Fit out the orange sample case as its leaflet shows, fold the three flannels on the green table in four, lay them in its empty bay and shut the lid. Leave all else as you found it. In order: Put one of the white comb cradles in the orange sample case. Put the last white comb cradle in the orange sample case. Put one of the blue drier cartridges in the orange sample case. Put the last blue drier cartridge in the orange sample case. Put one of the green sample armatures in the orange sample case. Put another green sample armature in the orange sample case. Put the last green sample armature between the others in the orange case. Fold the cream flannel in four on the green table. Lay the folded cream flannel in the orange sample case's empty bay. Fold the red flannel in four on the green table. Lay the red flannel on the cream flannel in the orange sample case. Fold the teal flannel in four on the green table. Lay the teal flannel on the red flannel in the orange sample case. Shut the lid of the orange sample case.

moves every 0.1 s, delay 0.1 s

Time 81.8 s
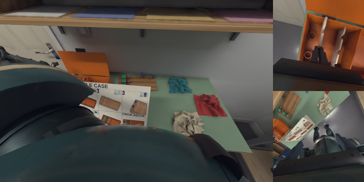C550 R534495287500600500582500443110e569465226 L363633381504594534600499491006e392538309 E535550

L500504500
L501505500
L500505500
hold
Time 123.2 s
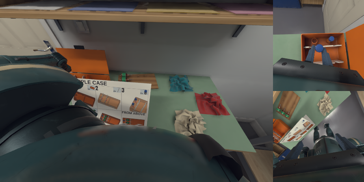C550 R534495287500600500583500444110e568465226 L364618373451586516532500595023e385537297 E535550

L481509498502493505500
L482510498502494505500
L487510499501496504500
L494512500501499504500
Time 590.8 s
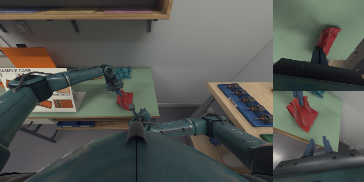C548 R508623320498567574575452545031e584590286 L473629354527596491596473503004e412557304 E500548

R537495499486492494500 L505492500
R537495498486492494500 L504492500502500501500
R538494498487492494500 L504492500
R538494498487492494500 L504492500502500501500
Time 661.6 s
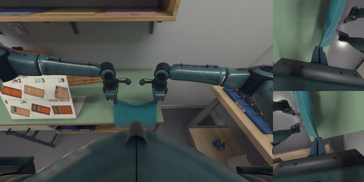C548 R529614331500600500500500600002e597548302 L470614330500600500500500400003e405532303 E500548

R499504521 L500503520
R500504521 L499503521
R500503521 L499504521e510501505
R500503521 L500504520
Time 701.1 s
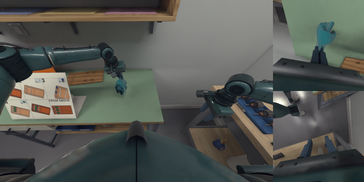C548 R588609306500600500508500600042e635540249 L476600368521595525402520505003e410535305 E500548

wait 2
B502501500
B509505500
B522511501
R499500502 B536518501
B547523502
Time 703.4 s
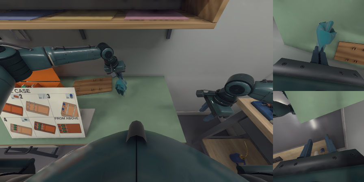C548 R588609306500600500508500600042e635540249 L476600368521595525402520505003e409535305 E500548

B500529500
B500532500
B500533500
B500535500
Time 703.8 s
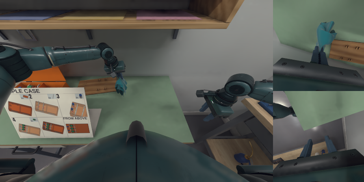C548 R588609306500600500508500600042e634540249 L476600368521595525402520505003e409535305 E500548

B500537499
B500538499
B500538500
B500540500
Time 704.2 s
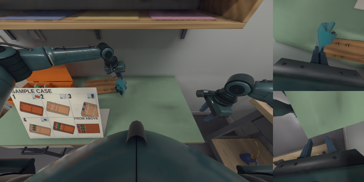C548 R588609306500600500508500600042e633540249 L476600368521594525402521505003e408535305 E500548

B500541500
B500541500
B500542500
B500542499
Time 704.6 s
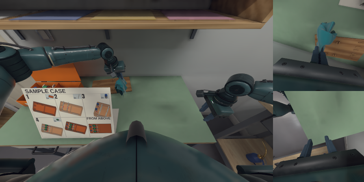C548 R588609306500600500508500600042e635540249 L476600368521594525402521505003e410535305 E500548

B500542499
B500542500
B500542500
B500541500
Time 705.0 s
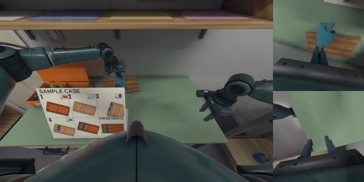C548 R588609306500600500508500600042e632540249 L476600368521595525402520505003e407535305 E500548

B500540500
B500539500
B500539499
B500537499
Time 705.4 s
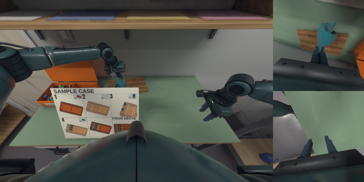C548 R588609306500600500508500600042e634540249 L476600368521595525402520505003e409535305 E500548

B500536500
B500534500
B500533500
B500531500
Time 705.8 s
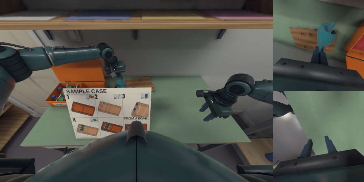C548 R588609306500600500508500600042e633540249 L476600368521595525402521505003e408535305 E500548

B500528500
B500526500
B500524500
B500522500
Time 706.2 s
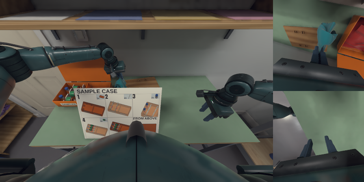C548 R588609306500600500508500600042e633540249 L476600368521595525402520505003e408535305 E500548

B500519500
B500517500
B500514500
B500511499
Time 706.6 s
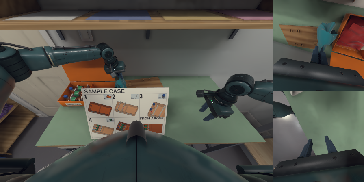C548 R588609306500600500508500600042e635540249 L476600368521594525402521505003e409535305 E500548

B500508500
B500506500
hold
hold
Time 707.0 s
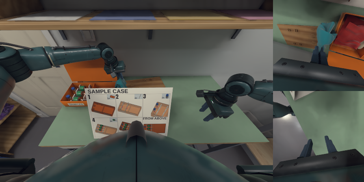C548 R588609306500600500508500600042e634540249 L476600368521595525402520505003e409535305 E500548

hold
hold
hold
hold
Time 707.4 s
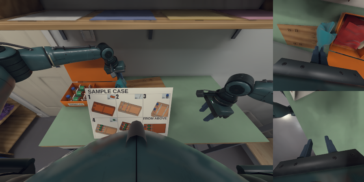C548 R588609306500600500508500600042e634540249 L476600368521595525402520505003e409535305 E500548

hold
hold
hold
hold
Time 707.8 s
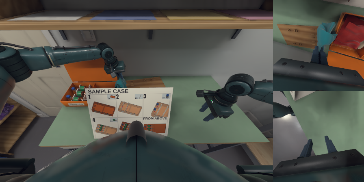C548 R588609306500600500508500600042e635540249 L476600368521595525402520505003e409535305 E500548

hold
hold
hold
hold
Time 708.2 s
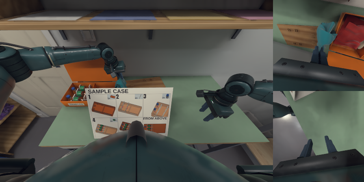C548 R588609306500600500508500600042e635540249 L476600368521595525402520505003e409535305 E500548

hold
hold
hold
hold
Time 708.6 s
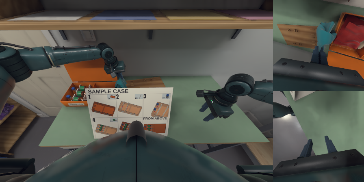C548 R588609306500600500508500600042e635540249 L476600368521595525402520505003e409535305 E500548

hold
hold
hold
hold
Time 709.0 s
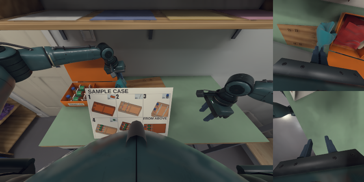C548 R588609306500600500508500600042e635540249 L476600368521595525402520505003e409535305 E500548

L496505500500500498500
L493510500499501497500
L490513500499501496500
L491512500499501496500
L491512500500502496500
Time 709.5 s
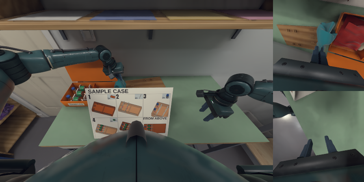C548 R588609306500600500508500600042e635540249 L473604368525594524403525506003e406538303 E500548

L490512501500502497500
L488512501500501498500
L486511500499500499500
L485511500
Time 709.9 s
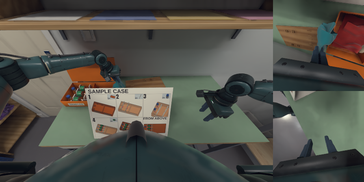C548 R588609306500600500508500600042e635540249 L468609368529593523404528507003e403542301 E500548

L484510500
L484511500499501500500
L484511500
L484510500
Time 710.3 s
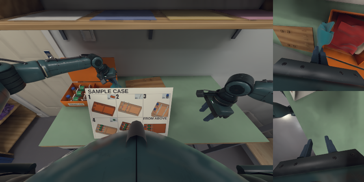C548 R588609306500600500508500600042e635540249 L462613368529593522404528508003e400544299 E500548

L484511500
L485512500500501501500e496501497
L485512500499501502500
L485511500
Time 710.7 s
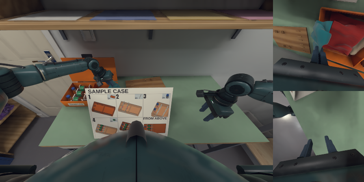C548 R588609306500600500508500600042e635540249 L456618368529593521404528508003e398545298 E500548

L485512500499500502500
L485513500
L487512500500501502500
L491507500
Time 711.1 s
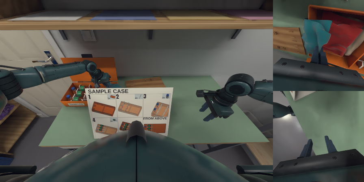C548 R588609306500600500508500600042e635540249 L449623368527594520404526508004e397548297 E500548

hold
hold
hold
L500500500
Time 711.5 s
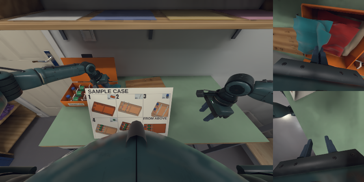C548 R588609306500600500508500600042e635540249 L448624368526594520403525509003e397548296 E500548

hold
hold
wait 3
L496504500499500501500
L491508500
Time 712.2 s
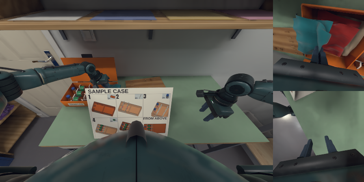C548 R588609306500600500508500600042e635540249 L448624368526594520403524509003e397548296 E500548

L489510500499499502500
L489509501499499502500
L490508501
L489509500499500502500
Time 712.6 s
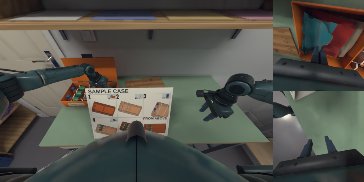C548 R588609306500600500508500600042e635540249 L443629368523595519403522508003e397550296 E500548

L489509500
L490509500499500502500
L490507500
L490505500500500501500
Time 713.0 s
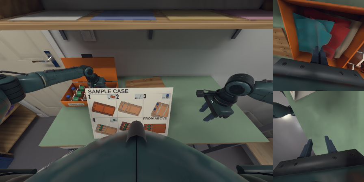C548 R588609306500600500508500600042e635540249 L439632368521596518402520508003e397551296 E500548

L490504500500499501500
L490505500
L490505500500500501500
L490505500
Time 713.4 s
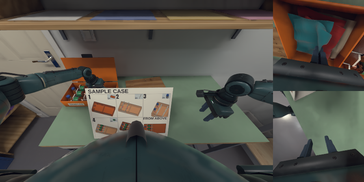C548 R588609306500600500508500600042e635540249 L435634369519596518402518507004e396552295 E500548

L490504500500499501500
L490503500
L490503500499499501500
L490503500499499501500e500498500
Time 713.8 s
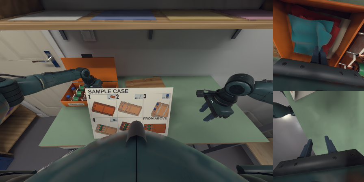C548 R588609306500600500508500600042e635540249 L430635369518597518402517506004e396553294 E500548

L494502500
hold
hold
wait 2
L500499500500499501514
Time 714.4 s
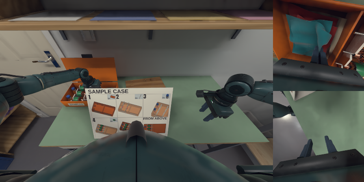C548 R588609306500600500508500600042e635540249 L429636369518597517402517505004e396553295 E500548

L499498501500499502500
L496495502500498504500
L494493502500497504500
L494491502500498504500
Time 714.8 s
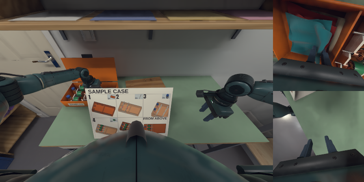C548 R588609306500600500508500600042e635540249 L428635369513598518401513503018e396551295 E500548

L494492501501499504500
L495492501501499504500
L495492500500499503500
L496490500500499502500
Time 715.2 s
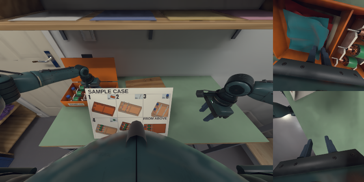C548 R588609306500600500508500600042e635540249 L425632369508598519400508501018e395549295 E500548

L497491499500498501500
L498490499500498500500
L499489499500498499503
L503489498500497499500
